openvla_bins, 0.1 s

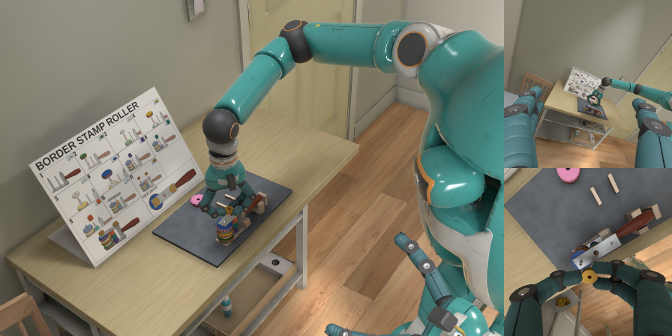R -52 102 1335, 5 79 62, 91 -28 29, 11, tips 0 -15 129, 12 13 130, -12 13 130. L 155 154 762, -68 -36 63, 61 -76 22, 126, tips 0 75 145, 12 -74 147, -12 -74 147. Base. Camera 993, -5 -78 -62

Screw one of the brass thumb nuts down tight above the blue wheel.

128 131 127 127 113 117 0 128 128 128 128 128 128 128 128 128 128 128 128 128 128 128 255 128 128 128 128 128 128 128 128 128 128 128 128
